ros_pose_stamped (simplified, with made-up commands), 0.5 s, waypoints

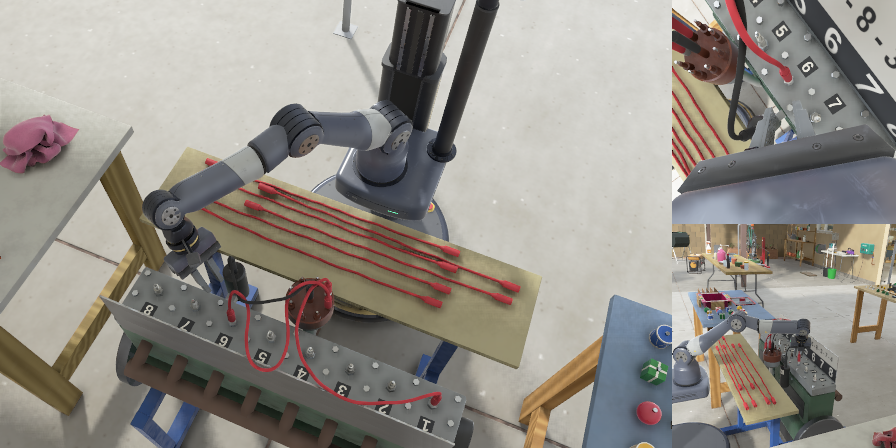R 652 -212 141, 16 44 -88, 94 -35 -1, 27. Base. Camera 1100 217 1419, -47 -15 -87, -37 93 4
pose: {position: {x: 0.6521, y: -0.2123, z: 0.1412}, orientation: {x: -0.798, y: -0.551, z: -0.198, w: 0.141}}
gripper: {position: 0.0266}
base: {forward: 0.0000, left: 0.0000, turn_left: 0.000}

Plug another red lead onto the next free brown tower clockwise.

pose: {position: {x: 0.5479, y: -0.2990, z: 0.1397}, orientation: {x: -0.828, y: -0.560, z: 0.036, w: -0.024}}
base: {forward: -0.0001, left: 0.0001, turn_left: 0.000}
